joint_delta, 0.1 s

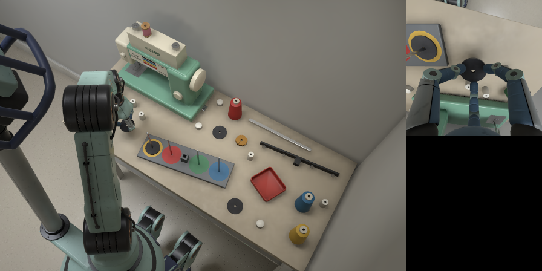R joints -41 16 117 -13 39 -23, 303 272 76, 1 0 -100, 30 96 0, 38, tips 0 -27 146, 23 14 146, -24 13 146. Torso joints 143. Base. Camera -53 -358 1230, 36 28 -89, 56 -83 -3

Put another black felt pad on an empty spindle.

R534446490521560442485t500510496i488493495m512493495 B500500500
